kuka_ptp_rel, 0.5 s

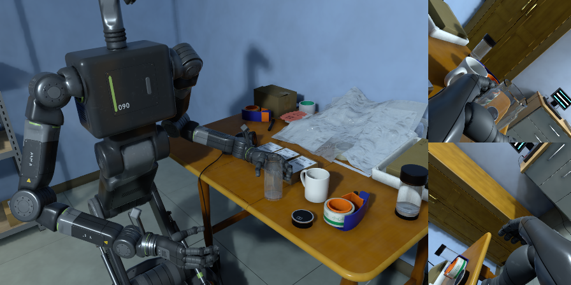R joints 6 26 -46 88 22 14 89, 417 0 70, 20 98 -4, 98 -20 0, 81, tips 15 -1 124, 21 95 125, 4 94 125, -13 95 122, -28 96 107. L joints -33 2 29 109 118 -30 -20, 325 337 110, 77 -64 -10, -64 -77 -5, 89, tips 15 3 124, 21 -105 124, 4 -96 125, -12 -96 121, -27 -97 106. Torso joints 342. Camera 1086 -403 725, -75 51 -42, 58 81 -7

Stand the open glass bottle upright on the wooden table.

R: PTP_REL {A1 0.05, A2 0.00, A3 -0.01, A4 -0.01, A5 0.02, A6 -0.02, A7 0.03}
R: GRIP(80.4)
L: PTP_REL {A1 -8.51, A2 3.10, A3 7.84, A4 5.75, A5 5.64, A6 -3.23, A7 4.47}
L: SET_little({little_x 0.3, little_y 1.3, little_z 0.2})
